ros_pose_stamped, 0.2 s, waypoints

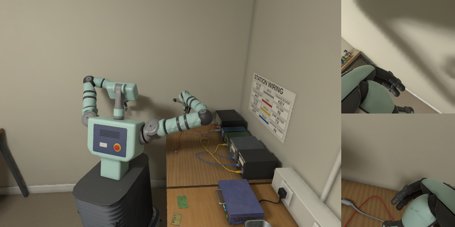R 519 -321 213, 4 17 -98, 97 -23 0, 28, tips 13 18 104, 20 59 106, 6 59 105. L 441 182 222, 18 0 -98, 0 -100 0, 28, tips 13 -19 105, 20 -59 105, 5 -60 105. Base. Camera -752 -654 822, 85 31 -42, 32 -95 -4
right_pose: {position: {x: 0.5188, y: -0.3208, z: 0.2130}, orientation: {x: -0.781, y: -0.619, z: -0.068, w: 0.056}}
right_gripper: {position: 0.0282}
right_thumb: {thumb_x: 0.0128, thumb_y: 0.0184, thumb_z: 0.1043}
right_index: {index_x: 0.0201, index_y: 0.0592, index_z: 0.1056}
right_middle: {middle_x: 0.0057, middle_y: 0.0592, middle_z: 0.1051}
left_pose: {position: {x: 0.4409, y: 0.1818, z: 0.2221}, orientation: {x: -0.996, y: 0.000, z: -0.088, w: 0.000}}
left_gripper: {position: 0.0282}
left_thumb: {thumb_x: 0.0126, thumb_y: -0.0188, thumb_z: 0.1048}
left_index: {index_x: 0.0201, index_y: -0.0595, index_z: 0.1054}
left_middle: {middle_x: 0.0053, middle_y: -0.0597, middle_z: 0.1050}
base: {forward: 0.0000, left: 0.0000, turn_left: 0.000}

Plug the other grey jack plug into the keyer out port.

right_pose: {position: {x: 0.5189, y: -0.3216, z: 0.2126}, orientation: {x: -0.781, y: -0.619, z: -0.069, w: 0.057}}
right_thumb: {thumb_x: 0.0126, thumb_y: 0.0185, thumb_z: 0.1043}
right_index: {index_x: 0.0195, index_y: 0.0593, index_z: 0.1058}
right_middle: {middle_x: 0.0049, middle_y: 0.0589, middle_z: 0.1054}
left_pose: {position: {x: 0.4410, y: 0.1810, z: 0.2221}, orientation: {x: -0.996, y: 0.000, z: -0.088, w: 0.001}}
left_gripper: {position: 0.0283}
left_thumb: {thumb_x: 0.0126, thumb_y: -0.0191, thumb_z: 0.1047}
left_index: {index_x: 0.0195, index_y: -0.0590, index_z: 0.1054}
left_middle: {middle_x: 0.0047, middle_y: -0.0597, middle_z: 0.1052}
base: {forward: 0.0030, left: -0.0009, turn_left: 0.049}
